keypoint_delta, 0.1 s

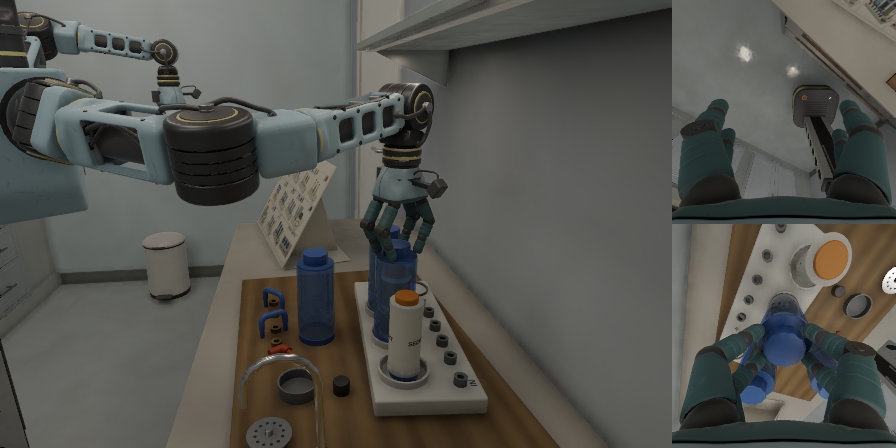R 100 256 659, 0 100 0, -84 0 -55, 39, tips 19 -27 131, 19 27 131, -19 28 131, -19 -27 131. L -467 145 1261, 0 100 0, 67 0 -74, 112, tips 19 66 131, 19 -66 131, -19 -66 131, -19 66 131. Base. Camera 470, 0 32 95, 100 0 0

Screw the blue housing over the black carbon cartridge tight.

R501501500491500492508500506t500510500i500490500m500490500r500505500 L500500500500500500500500500 B500500500
